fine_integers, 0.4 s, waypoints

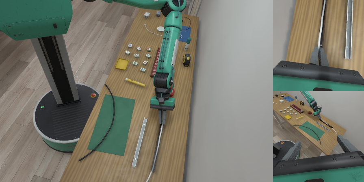R 578 -157 1224, -2 85 -53, 94 19 28, 110. L 588 461 837, 56 -10 -82, -57 -77 -30, 6. Camera 978 116 1695, -56 26 -79, 34 94 8
57766,-15746,122428,-13327,-19189,-10509,11000,58800,46121,83697,-27108,10239,-8842,561

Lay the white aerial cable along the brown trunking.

57779,-15765,122430,-13328,-19191,-10523,11000,55295,48521,82828,-27357,10382,-9220,43
